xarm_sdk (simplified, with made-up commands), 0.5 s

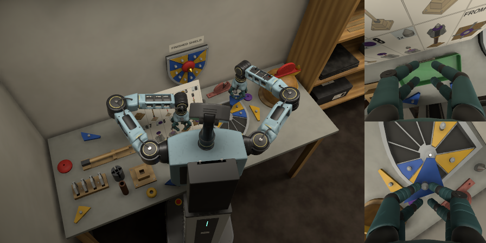R 520 -268 131, -1 0 -100, 51 86 -1, 12, tips 19 -15 131, 19 14 130, -19 12 130, -19 -12 130. L 333 79 136, 0 0 -100, 4 -100 0, 22, tips 19 19 131, 19 -19 131, -19 -19 131, -19 19 131. Base. Camera -562 154 1515, 56 -5 -83, -10 -100 0
right.set_servo_cartesian([520.4, -267.9, 130.9, -179.6, -0.5, 149.5])
right.set_gripper_position(94)
right.move_thumb(18.6, -14.8, 130.7)
right.move_index(18.6, 13.8, 130.5)
right.move_middle(-18.6, 12.1, 130.1)
right.move_ring(-18.6, -12.3, 130.0)
left.set_servo_cartesian([333.3, 78.7, 135.8, -179.9, 0.2, 2.1])
left.set_gripper_position(166)
left.move_thumb(18.6, 19.0, 130.9)
left.move_index(18.6, -19.0, 131.0)
left.move_middle(-18.6, -19.0, 130.7)
left.move_ring(-18.6, 18.8, 130.6)
base.move(0.0, 0.0, 0.0)

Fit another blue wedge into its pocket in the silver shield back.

right.set_servo_cartesian([548.3, -236.1, 88.1, -179.9, -0.3, 175.0])
right.set_gripper_position(76)
right.move_thumb(18.5, -14.0, 129.9)
right.move_index(18.6, 12.3, 129.9)
right.move_middle(-18.6, 12.3, 129.9)
right.move_ring(-18.6, -12.0, 129.9)
left.set_gripper_position(167)
left.move_thumb(18.6, 18.4, 131.0)
left.move_index(18.6, -18.3, 131.0)
left.move_middle(-18.6, -18.2, 130.6)
left.move_ring(-18.6, 18.0, 130.5)
base.move(0.0, -0.1, 0.0)
